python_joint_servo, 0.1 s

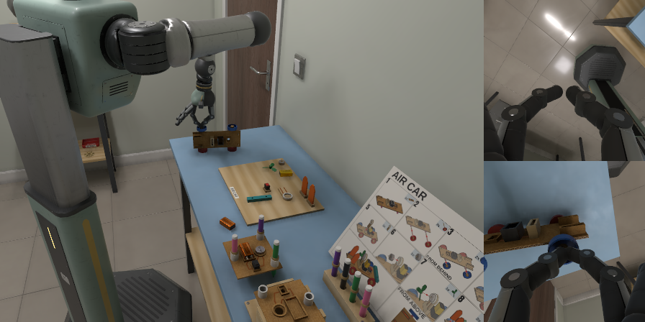R joints 93 17 -111 99 -66 3 41, 470 -27 127, -5 8 -100, -65 75 9, 0, tips 0 -4 143, 23 94 136, 0 7 146, -23 94 136. L joints 3 133 3 126 -66 37 -136, 375 413 397, 0 0 -100, 0 -100 0, 3, tips 0 11 145, 23 -101 131, 0 -9 146, -23 -101 131. Torso joints 835. Base. Camera -479 -930 743, 69 51 -52, 60 -80 2
right.servo_j([1.619, 0.293, -1.934, 1.729, -1.147, 0.051, 0.716])
right.gripper.move(0.000)
right.move_thumb(0.000, -0.004, 0.143)
right.move_index(0.023, 0.094, 0.136)
right.move_middle(0.000, 0.007, 0.146)
right.move_ring(-0.023, 0.094, 0.136)
left.servo_j([0.046, 2.317, 0.052, 2.199, -1.145, 0.640, -2.368])
left.gripper.move(0.003)
left.move_thumb(0.000, 0.011, 0.145)
left.move_index(0.023, -0.101, 0.131)
left.move_middle(0.000, -0.009, 0.146)
left.move_ring(-0.023, -0.101, 0.131)
torso.move(0.835)
base.move(0.000, 0.000, 0.000)

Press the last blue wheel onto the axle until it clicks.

right.servo_j([1.596, 0.283, -1.948, 1.704, -1.133, 0.042, 0.700])
right.move_thumb(0.000, 0.002, 0.139)
right.move_index(0.023, 0.087, 0.140)
right.move_middle(0.000, -0.008, 0.138)
right.move_ring(-0.023, 0.088, 0.141)
left.servo_j([0.035, 2.319, 0.056, 2.190, -1.143, 0.642, -2.370])
left.move_index(0.023, -0.103, 0.129)
left.move_middle(0.000, -0.010, 0.147)
left.move_ring(-0.023, -0.103, 0.129)
